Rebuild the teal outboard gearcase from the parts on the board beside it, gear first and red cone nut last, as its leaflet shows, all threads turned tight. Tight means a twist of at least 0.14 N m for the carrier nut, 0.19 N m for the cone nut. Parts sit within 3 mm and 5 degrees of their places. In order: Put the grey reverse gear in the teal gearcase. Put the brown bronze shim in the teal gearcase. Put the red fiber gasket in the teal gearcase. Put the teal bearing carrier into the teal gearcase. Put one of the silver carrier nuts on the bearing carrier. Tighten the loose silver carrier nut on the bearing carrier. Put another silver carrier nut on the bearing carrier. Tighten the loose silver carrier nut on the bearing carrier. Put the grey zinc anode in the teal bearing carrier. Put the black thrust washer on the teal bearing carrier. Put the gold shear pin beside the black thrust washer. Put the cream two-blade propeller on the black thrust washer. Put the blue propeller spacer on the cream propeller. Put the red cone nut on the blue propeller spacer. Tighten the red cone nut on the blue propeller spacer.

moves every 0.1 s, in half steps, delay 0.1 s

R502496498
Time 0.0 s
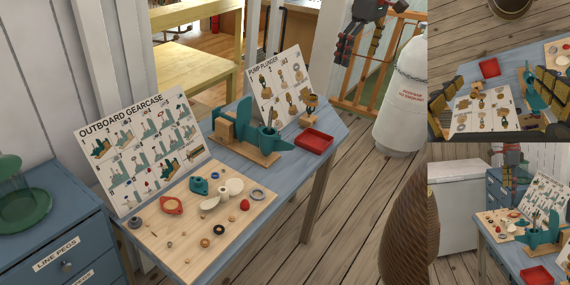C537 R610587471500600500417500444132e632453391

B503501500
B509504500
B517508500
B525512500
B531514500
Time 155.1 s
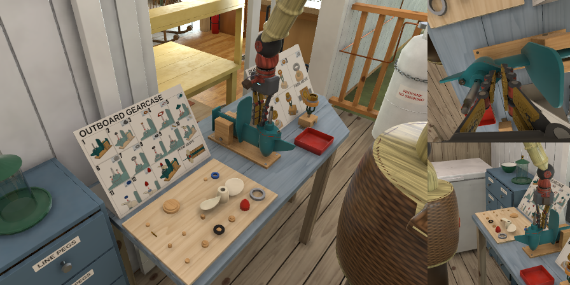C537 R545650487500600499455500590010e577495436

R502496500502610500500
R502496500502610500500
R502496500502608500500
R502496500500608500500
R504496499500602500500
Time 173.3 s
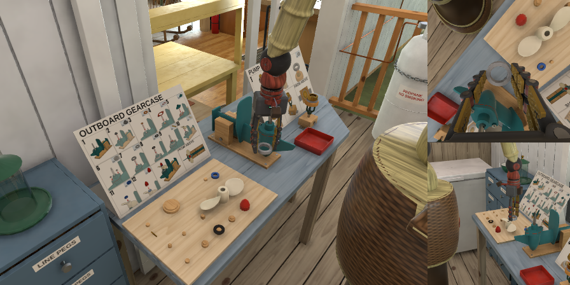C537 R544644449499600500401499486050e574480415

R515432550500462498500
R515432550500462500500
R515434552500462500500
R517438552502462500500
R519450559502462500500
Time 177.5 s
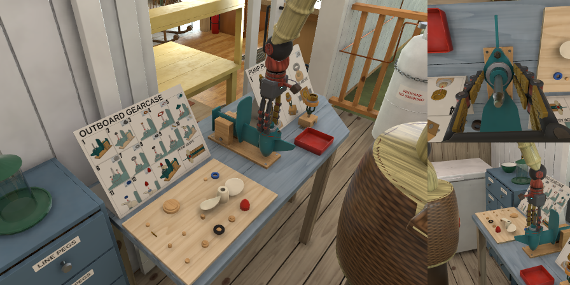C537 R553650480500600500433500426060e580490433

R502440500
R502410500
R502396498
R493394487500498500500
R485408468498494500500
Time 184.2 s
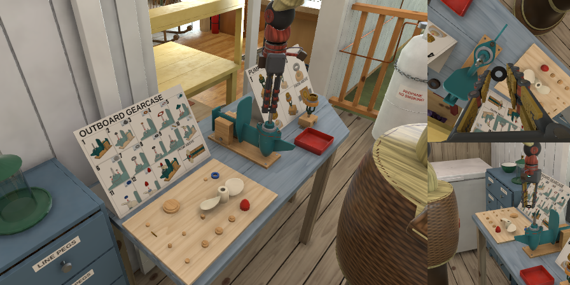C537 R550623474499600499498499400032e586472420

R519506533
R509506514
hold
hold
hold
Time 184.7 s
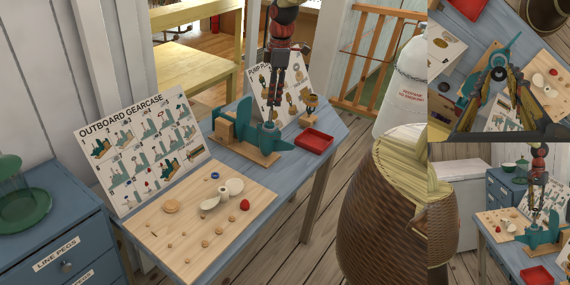C537 R553624481500600500498500400032e587473422

R502508498
R502518498500498500500
R502524498
R500520500
R502520500
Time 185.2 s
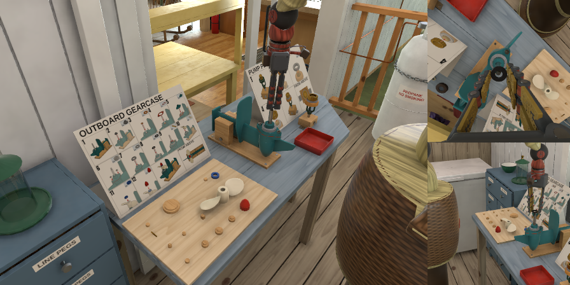C537 R553628480500600500499500400032e585476425

R503522497
R503532497
R502540500
R502546500
R502548498
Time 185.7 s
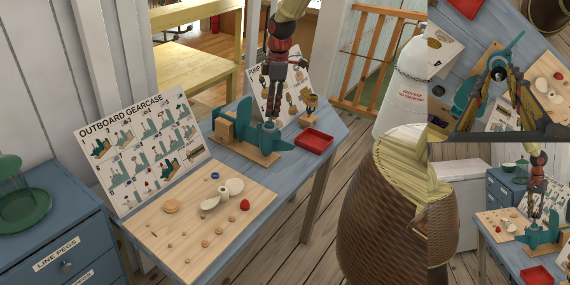C537 R553637480500600500499500400032e583482429

R502538498
R502526498502500502500
R504510499
R503502497
hold
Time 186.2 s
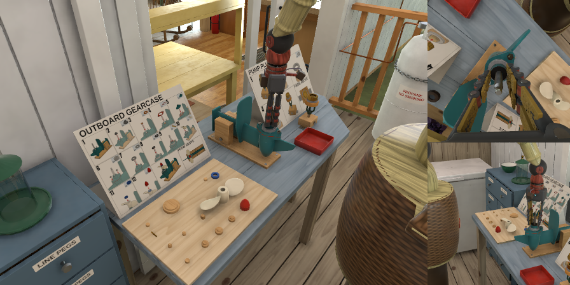C537 R553645480500600501499501400032e581486431

hold
R502498500500500500511
hold
hold
hold
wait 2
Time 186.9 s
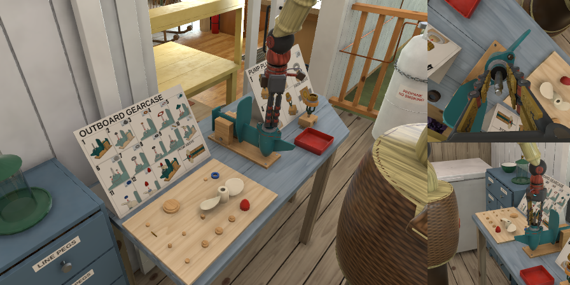C537 R553645480500600501499501400036e581486431

hold
hold
R502482498
R502456498
R502424500
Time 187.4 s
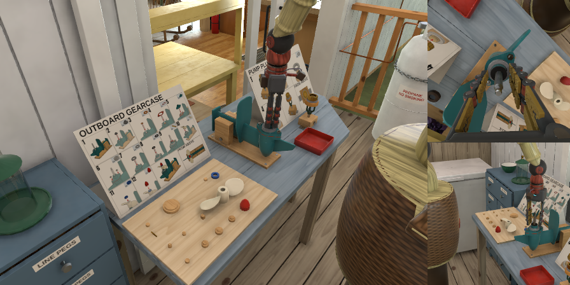C537 R553643480500600501499501400043e582484430

R502402500
R489408486498504500500
R461434463498508500500
R439470444498512498500
R424502430500516498500
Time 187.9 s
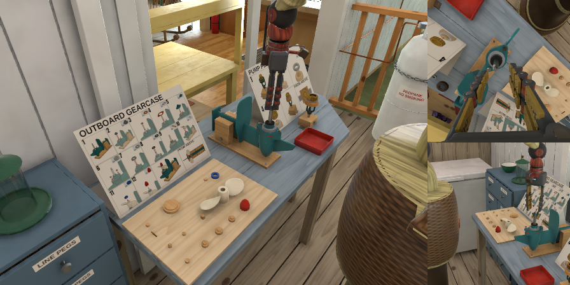C537 R548623476499600501495501400043e583473419

R419522427500518500500
R421532425498518500500
R423534428498516500500
R425534428498516502500
R425534428500516502500
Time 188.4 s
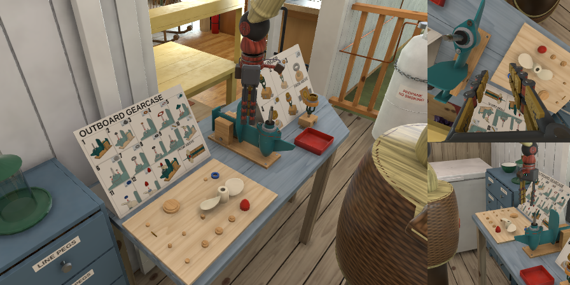C537 R526631458501600501480501402043e569477412

R425536428500518502500
R423536428498518502500
R423536428498518502500
R424536430498516502500
R425536428498516502500
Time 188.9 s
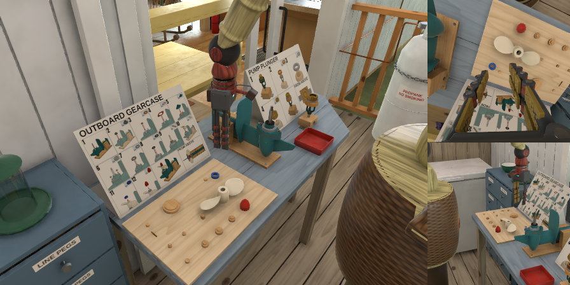C537 R506640439501600501465501406043e554486405

R423536428498516502500
R423534428500518502500
R423534428500518502500
R424534430498516502500
R424536430498516502500
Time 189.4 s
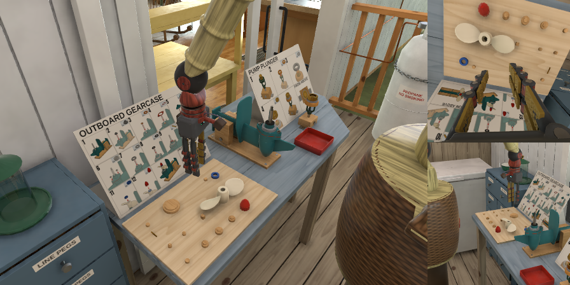C537 R485650421501600501451501413043e540497395

R424536430498516502500
R423534428500518502500
R421534429501518504500
R426534432499516504500
R433532437498514502500
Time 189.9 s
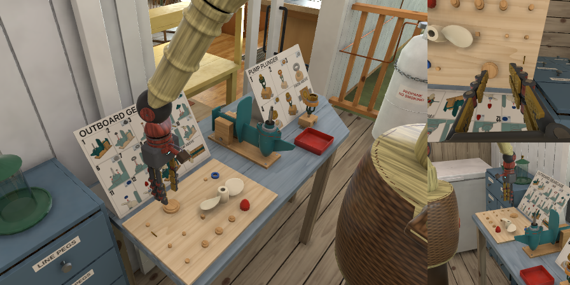C537 R465661403501600501438501421043e528511384

R447528452498512502500
R467530470
R487522486498504502500
R499508496
hold
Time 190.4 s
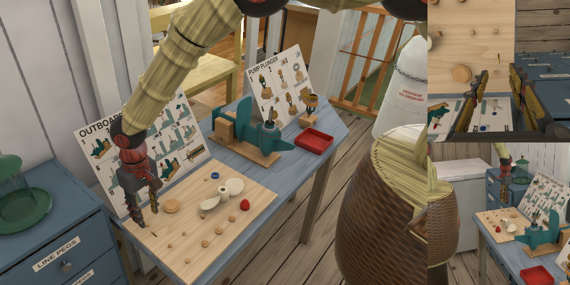C537 R454668394501600500433501426043e523519380

hold
hold
R502524500500500502469
R504550501
R506562501
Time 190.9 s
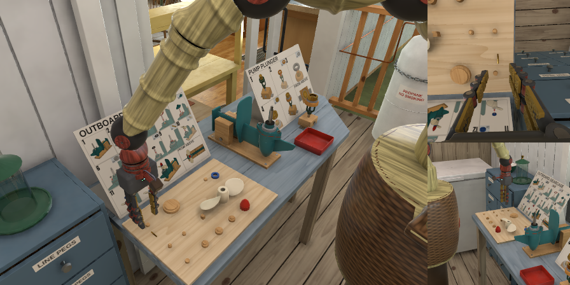C537 R454672394500600500433500426043e522524381

R502550500
R504538499
R504528499
R504512499
R504504499
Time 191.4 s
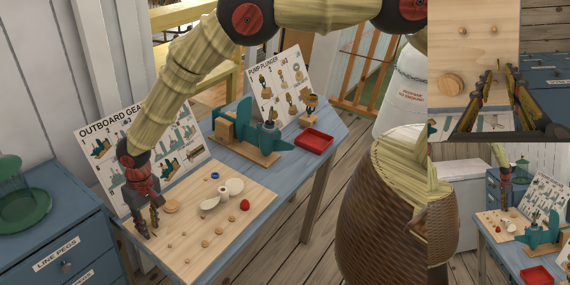C537 R454683394500600500433500426020e520531381

hold
hold
R502502500500500500494
R502502500500500500494
R502502500500500500494
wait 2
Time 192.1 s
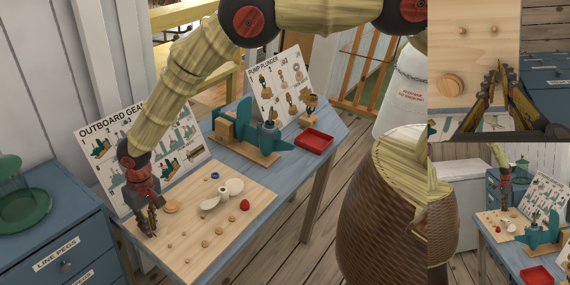C537 R454683394500600500433500426012e520532381

R504502499500500500489
hold
hold
hold
hold
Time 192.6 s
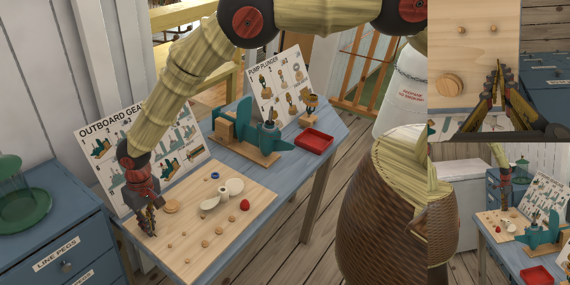C537 R454683394500600500433500426002e520532381

hold
hold
R506486499
R508462500500498500500
R519442514500490502500
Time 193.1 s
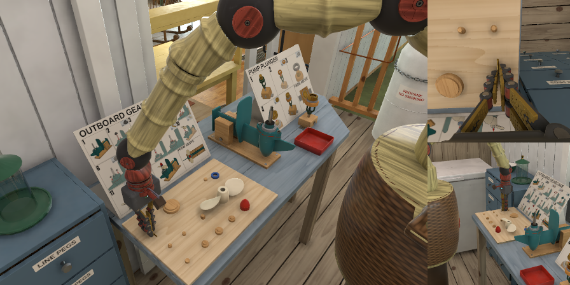C537 R455682394500600500433500426002e520529381

R542444536500478500500
R564456552500468498500
R574466560500464498500
R572468560502462500500
R574470560502462498500
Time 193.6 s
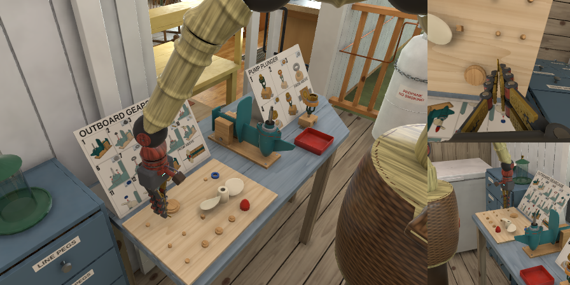C537 R468671405499600500452499412002e528515389

R572468558502462498500
R572468558500462498500
R572468558500462500500
R574468560500462500500
R574470560502462498500
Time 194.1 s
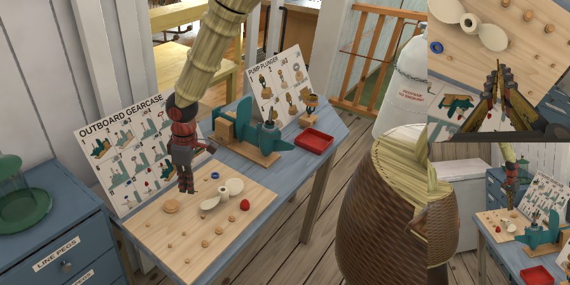C537 R486664420499600500484500401002e539504399

R572470560502462498500
R572470558502462498500
R574468560500462500500
R574468560500462500500
R574468560502462498500
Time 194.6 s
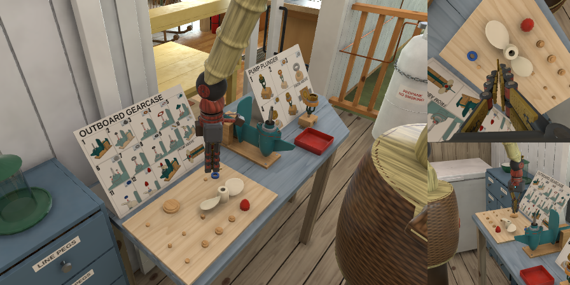C537 R504657436499600500518500402002e551495409

R572470558502462498500
R570470559502462498500
R572470560500462500500
R572468560500462500500
R574468560502462498500
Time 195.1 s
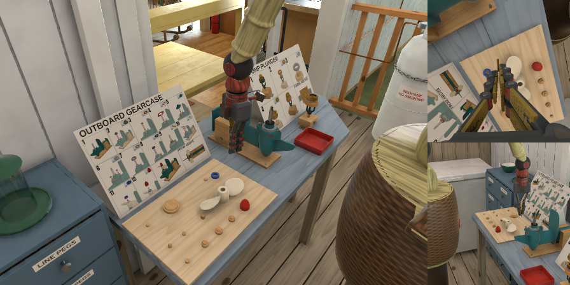C537 R523650452499600500550500414002e563488417

R574470558502462498500
R569474557502466498500
R561478554500474500500
R551488546500484500500
R537494537502492500500
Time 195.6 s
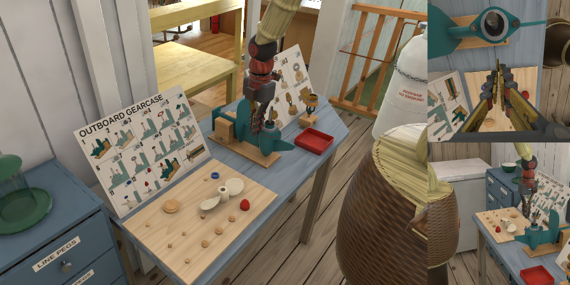C537 R540644466499600500573500431002e575485424

R523498522
R510498508
hold
hold
R508496507500504498500
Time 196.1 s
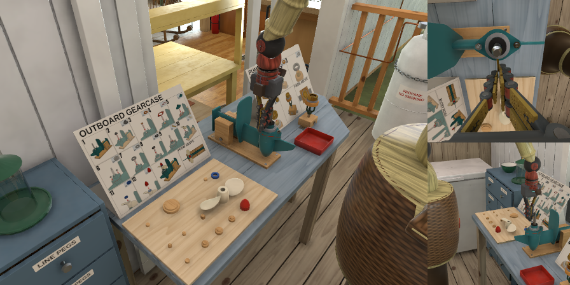C537 R544644470500600501574501433002e576485425

R513494514498506498500
R516496515498506500500
R513496512500504500500
R509496506
R507496505
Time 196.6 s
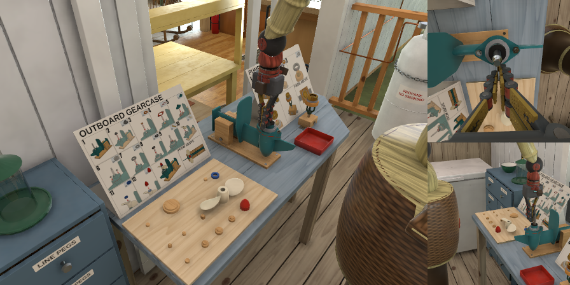C537 R546644473501600500572499430002e577485427

hold
R504498501
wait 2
R504496501
R507496503
R509496504
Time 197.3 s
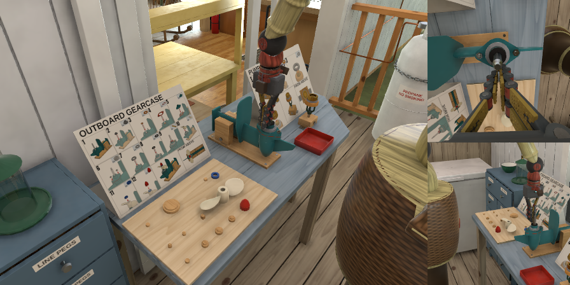C537 R547644474501600500572499430002e578485427

R509496504
hold
hold
R502498500
hold
R502498500500500500510
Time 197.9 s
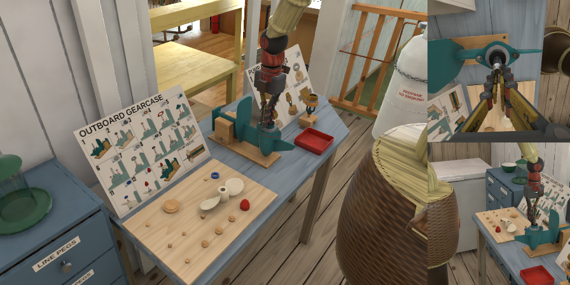C537 R547644475501600500572499430002e578486428

R502496500500500502506
hold
R504496499
hold
hold
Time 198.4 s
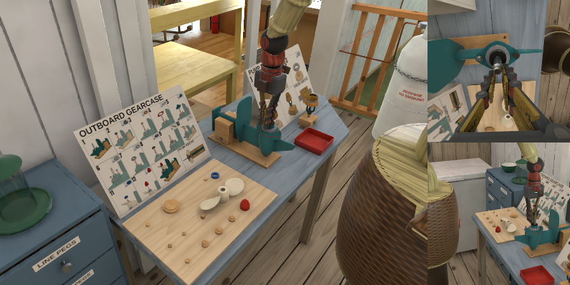C537 R548643475500600500572500430012e579485428

hold
R503496493
R503496487
R509496484
R514496489
R514496499
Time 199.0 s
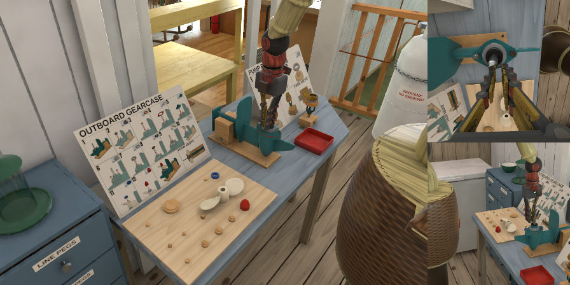C537 R549643472500600500572500430012e579484427

R513498505
R512498510
R512498510
hold
hold
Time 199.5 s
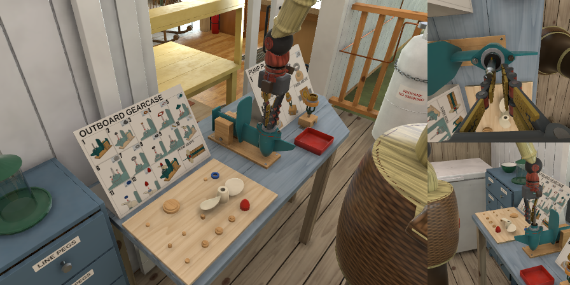C537 R551644474500600500572500430012e580485428

hold
hold
R499494496500500500540
R497490495
R499468494e499484494
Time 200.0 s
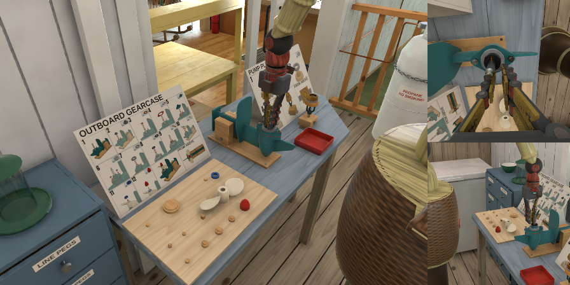C537 R550643474500600500572500430012e580484427

R502442498
R502414500
R500408492
R480430472500502500500
R458470448
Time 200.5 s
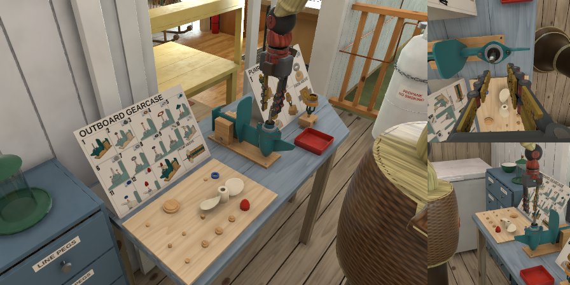C537 R549625472500600501571501430043e584472418

R445516432
R440544429
R444562428498502500500
R446566430
R448566431
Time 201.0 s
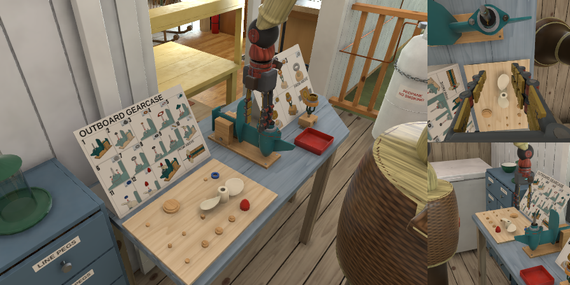C537 R533636454501600500570499429052e572478414

R448566431500502502500
R446566432
R446566430
R446566432
R448566431500502502500
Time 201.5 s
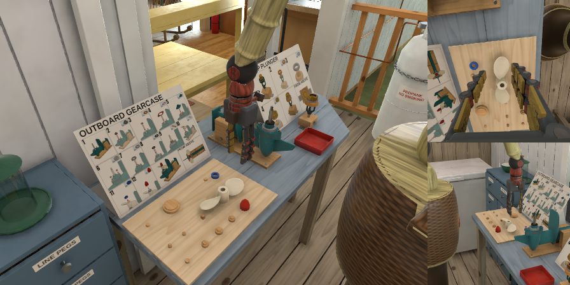C537 R519653437501600500569500428052e556490409

R452562437
R458554446
R472544465
R488536480
R498520492
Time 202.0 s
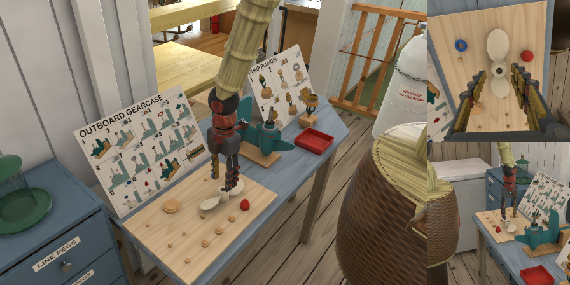C537 R509667425501600501569500427052e545501404

R502506498
hold
hold
R504512501498502500500
R504528501
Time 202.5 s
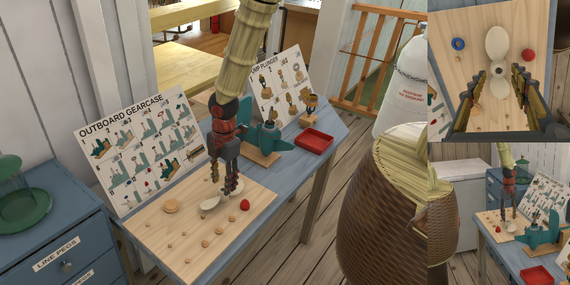C537 R509669425500600500569500427052e544503405

R504538501
R502536500500500502500
R502530500
R504522499
R502510500
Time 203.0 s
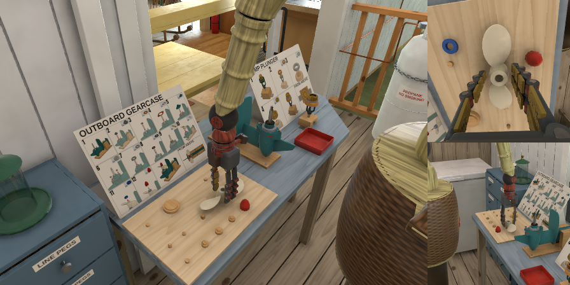C537 R509679425500600500568500427052e542511407

hold
R502496500
hold
hold
hold
R502496500500500500482
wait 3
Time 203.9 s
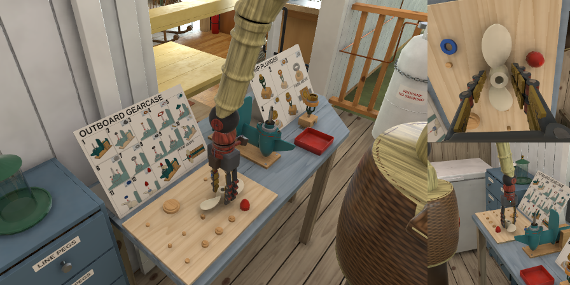C537 R509679425500600500568500427050e542511407

hold
hold
hold
hold
R504496499500500500495
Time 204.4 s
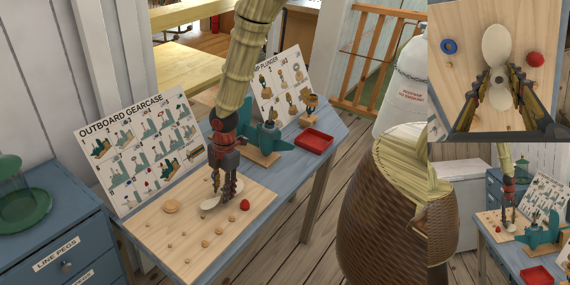C537 R509679425500600500568500427038e542511407

hold
R502482500
R502456500
R508426507
R519406521
R531400538500498500500
